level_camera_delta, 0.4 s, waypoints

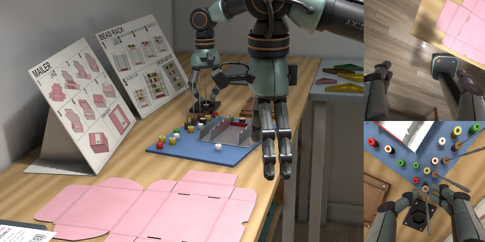R 65 522 1791, 2 99 -10, -98 0 -22, 20, tips 0 -19 145, 12 19 147, -12 18 146. L 120 337 856, 0 100 0, -8 0 100, 126, tips 0 75 145, 12 -74 147, -12 -74 147. Base. Camera 599, -1 32 95, 100 2 0

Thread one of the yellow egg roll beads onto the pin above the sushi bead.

R498402493501495500501t500500500i500501500m500500500 L500500500 B500500500
